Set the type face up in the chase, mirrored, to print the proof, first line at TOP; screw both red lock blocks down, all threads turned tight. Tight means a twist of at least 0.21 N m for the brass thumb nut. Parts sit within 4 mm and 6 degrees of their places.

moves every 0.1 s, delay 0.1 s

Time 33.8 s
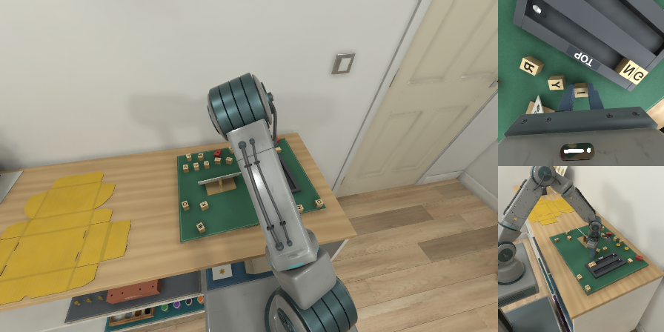C547 R514675394500600500578500437025e502551335

R502485500500498500500
R507475500500491501500
R513469501500481502500
R523473502500468504500
R530485502500458505500
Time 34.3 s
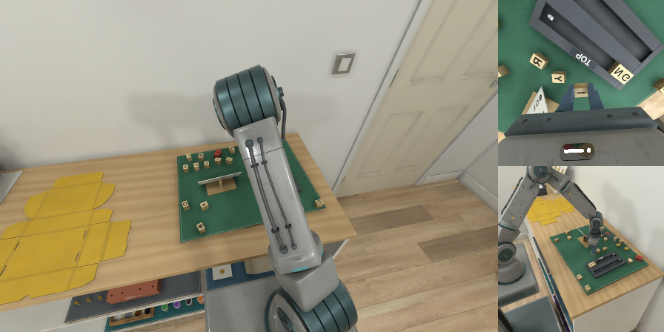C547 R518663395497600500589502454025e510544331

R532504503500455506500
R529519503501458506500
R521522502502469505500
R513517501502481503500
R505508500501491501500
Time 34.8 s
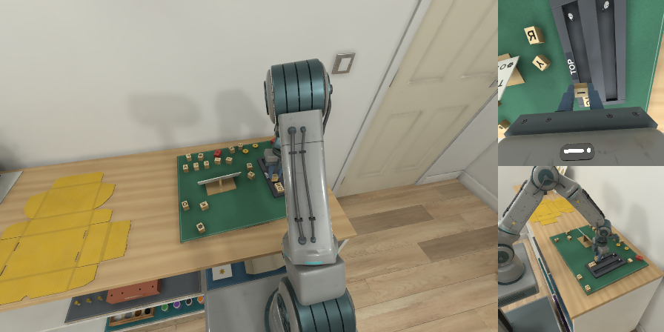C547 R532668396488599497597512522025e527546338

R501503500
hold
hold
hold
R500502499499500500500
R501503498497500499500
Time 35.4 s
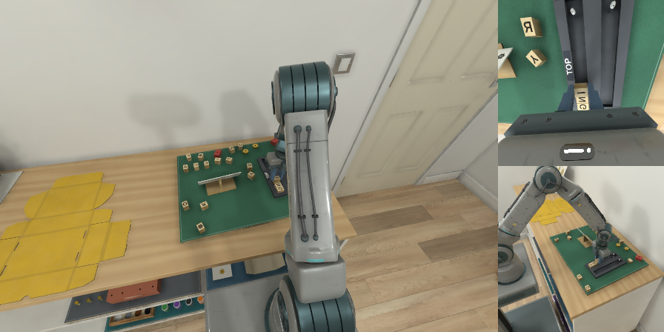C547 R533670396488599496596512527025e528547339

R502503498
R502502499
R502503499501500497500
R500505499502500494500
R500506499502500493500
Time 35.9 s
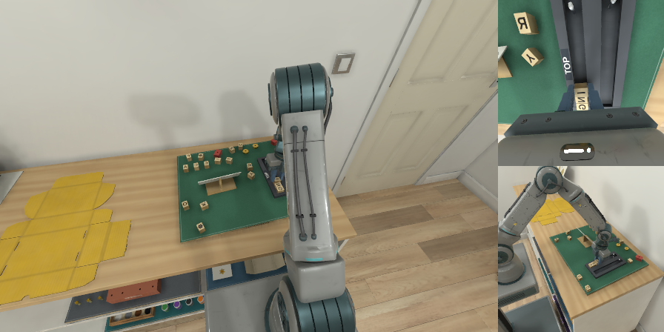C547 R533672395493600495596508527025e525547340

R500505499502500494500
R499503499501500495500
R500502499
R500501499500500499511
hold
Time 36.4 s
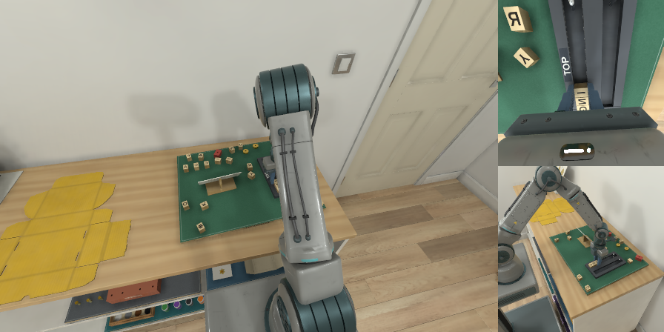C547 R533673394501600497596500527033e521548339

hold
hold
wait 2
R499493500500501500500
R498485499500502500500
R493475497500509500500e490488483
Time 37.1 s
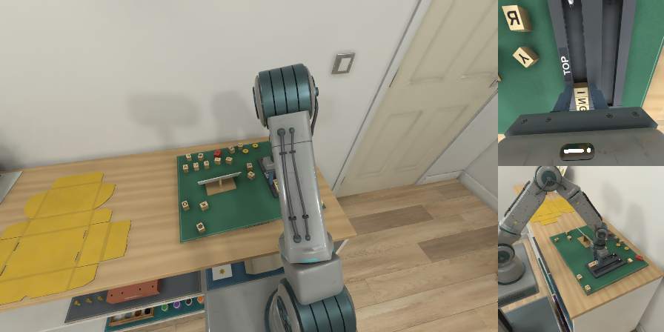C547 R533672394501600497597500526036e520546337

R485468494500518500500
R473472490501530499500
R465481487501541499500
R459491485500548499500
R456497483500551499500
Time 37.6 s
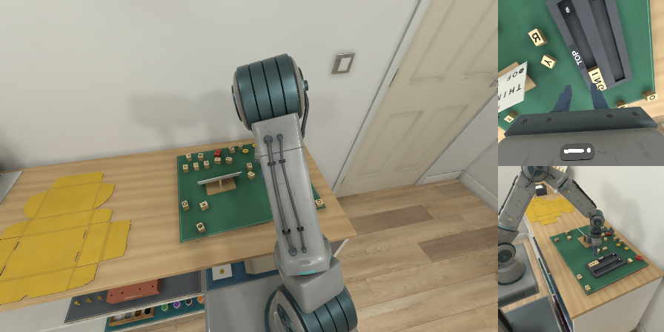C547 R520659390501600498597499474036e508540325

R454500483501553499500
R455501483501554500500
R455501483500554500500e463506478
R455501483500553500500e461509476
R454500483501553500500
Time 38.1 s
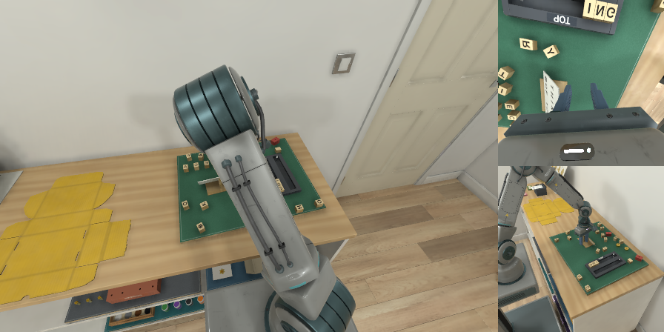C547 R495659380500600498531498405036e488543313

R455500483501553500500
R456502483500554500500
R456506484500553500500
R459516485500548500500
R465524487500541500500
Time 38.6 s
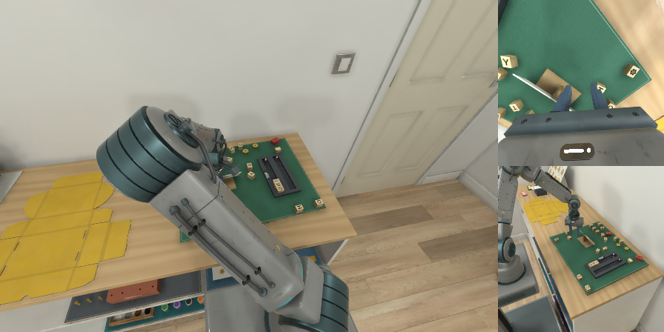C547 R471660371500600500439500421036e470551299

R476524491500529500500
R485517495500518500500
R494508498500509500500
R498503499
hold
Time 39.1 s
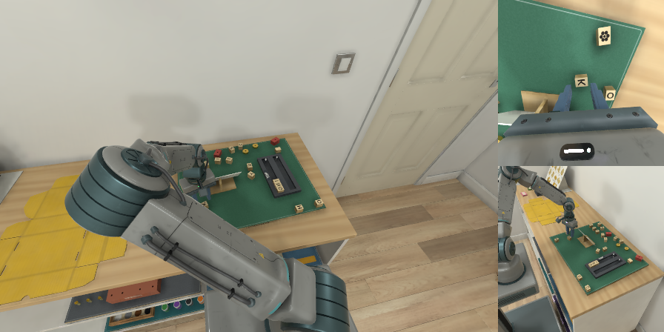C547 R462669368500600500413500451036e463558297

hold
R502499497
R503499495e500498495
R503500493e500498494
R503500494500499500500e501497495
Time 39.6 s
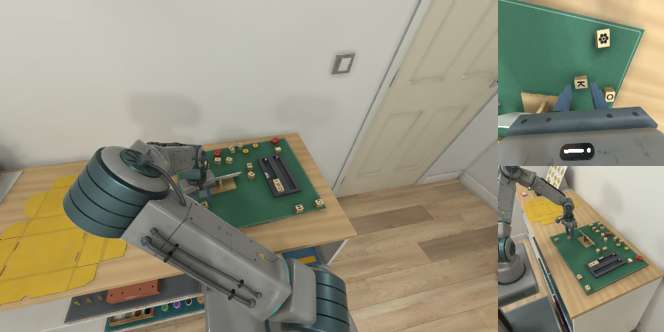C547 R462669366500600500413500451036e463558296

R502500496e501498497
hold
R500500500
hold
hold
R500505500
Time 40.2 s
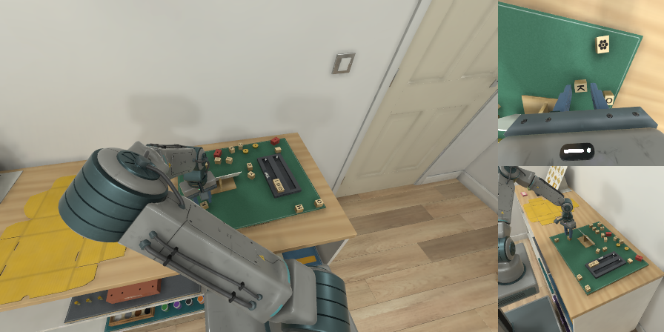C547 R463669365500600500413500450036e463557295

R500510500
R500511500
R500509500
R501506500
R501503500500500500481
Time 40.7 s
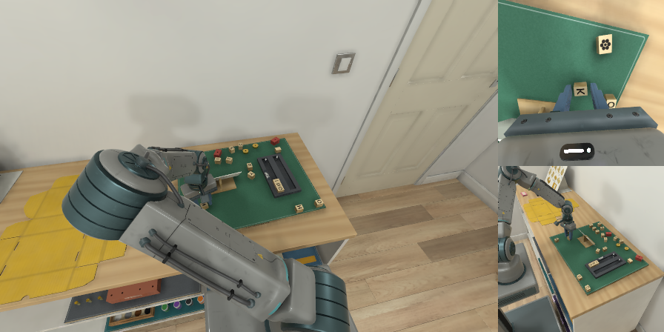C547 R463674365500600500413500450036e462559297

R500501500
hold
hold
hold
hold
R500494500500500500490
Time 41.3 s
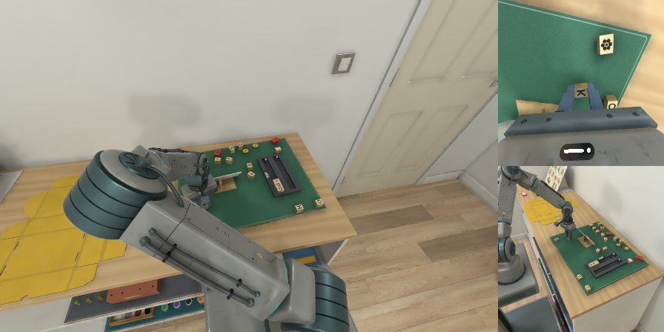C547 R463674365500600500413500450025e461560297

R502487501500498501500
R508478503500492501500
R515474507500484501500
R524480513500472501500
R531490517500462501500
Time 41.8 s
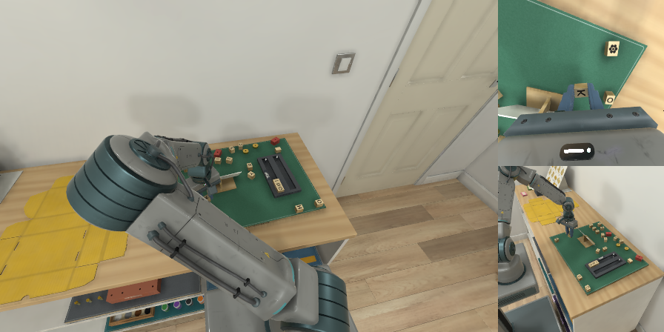C547 R469664368499600500429499430025e469551299

R537497520500455502500
R540499521501452502500e531487532
R541499521501451503500e532490531
R540499521502450503500e534491530
R541500521502450503500
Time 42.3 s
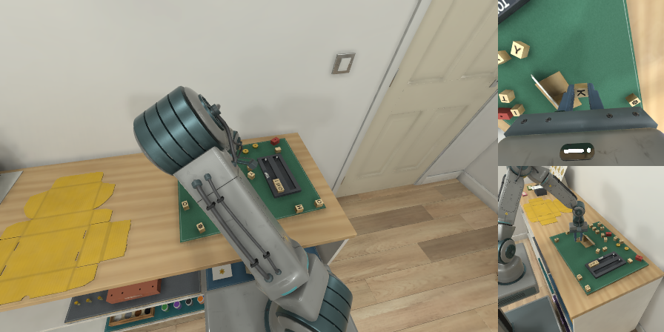C547 R490663379495600499509499400025e487545315

R541500522503450502500
R541500522503450502500
R541499521503451503500
R541499521503451503500
R541500521504450503500
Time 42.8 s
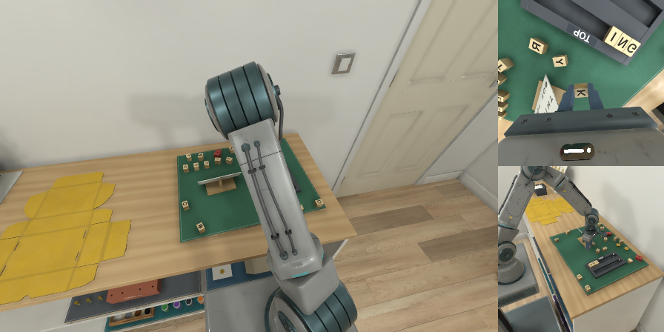C547 R512663391491600498585506447025e507543329

R539500520504451503500
R538501519504455503500
R531506516504463502500e525508517
R523512512503472502500e518511515
R512515507502483501500e511510512
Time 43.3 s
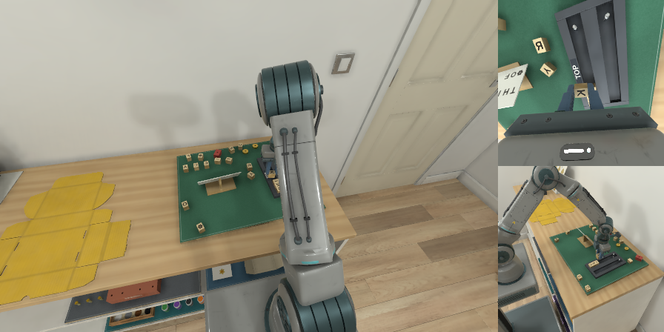C547 R530666400488599497597512519025e523547339

R506513503501493500500
R502507500501498500500
R500502500
R500500500500500500500
hold
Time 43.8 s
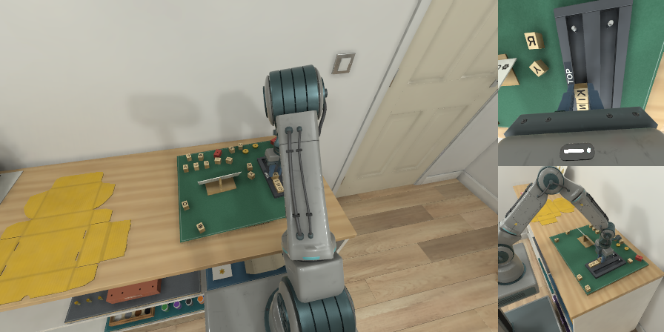C547 R532670401488599497596512526025e525549341

hold
R500501499499499499500
R500503498498499499500
R500503498498500500500
R502502499499500500500
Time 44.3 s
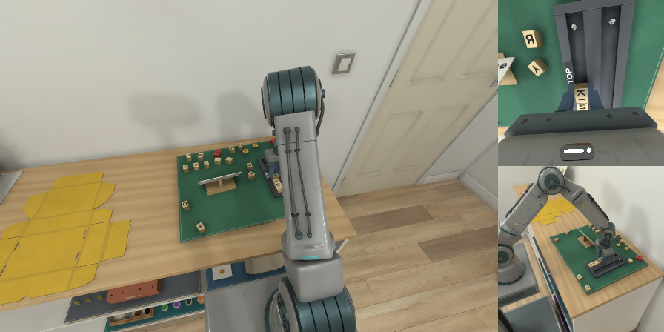C547 R532671400489599495596512527025e524550342

R501503499500500497500
R500504499502500494500
R500505499502500493500
R500504498502500493500
R499504499501500495500
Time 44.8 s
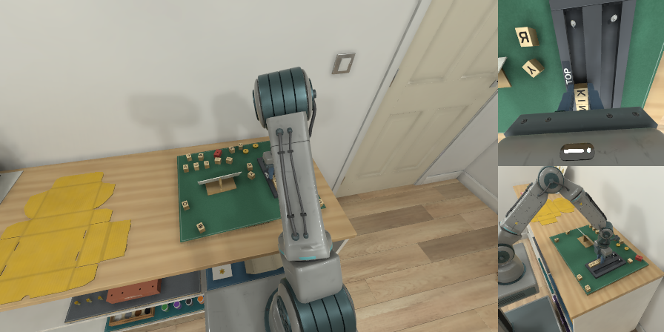C547 R532673399498600497596502527025e519550341

R499502499501500497500
R500501500500500499511
hold
R500500500
hold
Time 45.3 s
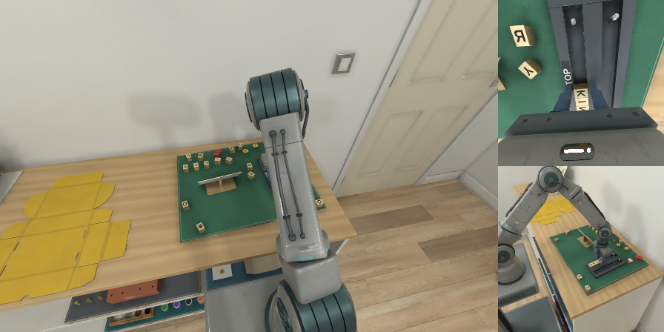C547 R532673399501600497596500527036e517551341

hold
hold
R500495500
R498488502501502500500
R492484509501507500500
R484484517501514500500
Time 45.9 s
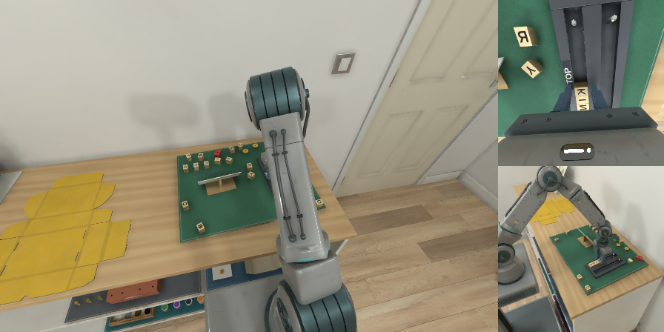C547 R531670400501600498597500524036e516549340

R471490530501523500500
R461496541501531501500
R455500548501537501500
R453500551502540501500
R451499553502541501500
